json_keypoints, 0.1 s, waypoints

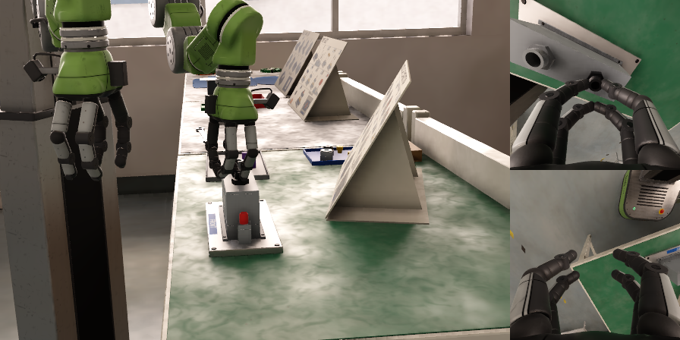R 316 -471 207, 0 1 -100, -11 99 1, 52, tips 18 -34 147, 18 34 146, -18 34 147, -18 -33 146. L 372 -163 122, -5 -6 -100, 77 -63 0, 13, tips 19 14 146, 18 -15 147, -18 -5 143, -18 5 142. Base. Camera 844 -1201 412, -37 90 -24, 93 37 -3
{"right": {"points": [316.1, -471.5, 326.9, 320.0, -506.5, 206.7, 311.8, -435.1, 207.1], "thumb": [18.4, -33.7, 146.8], "index": [18.4, 34.2, 146.4], "middle": [-18.4, 34.1, 147.0], "ring": [-18.4, -33.4, 146.2]}, "left": {"points": [377.7, -155.7, 241.8, 384.5, -173.0, 122.1, 359.2, -152.2, 122.2], "thumb": [19.3, 14.2, 146.4], "index": [18.4, -14.5, 147.1], "middle": [-18.4, -5.4, 143.0], "ring": [-18.4, 4.6, 142.5]}, "base": [0.0, 0.0, 0.000]}

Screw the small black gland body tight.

{"right": {"points": [316.3, -469.8, 327.1, 320.6, -505.4, 207.2, 312.0, -434.7, 207.0], "thumb": [18.4, -33.0, 145.9], "index": [18.4, 33.7, 147.1], "middle": [-18.4, 34.0, 147.0], "ring": [-18.4, -33.8, 146.3]}, "left": {"points": [375.9, -152.5, 241.1, 373.5, -165.1, 121.3, 363.7, -147.7, 121.4], "thumb": [18.3, -9.7, 134.0], "index": [19.4, 21.4, 125.0], "middle": [-18.4, 17.9, 128.4], "ring": [-18.4, -17.9, 129.1]}, "base": [0.2, 0.1, 0.000]}
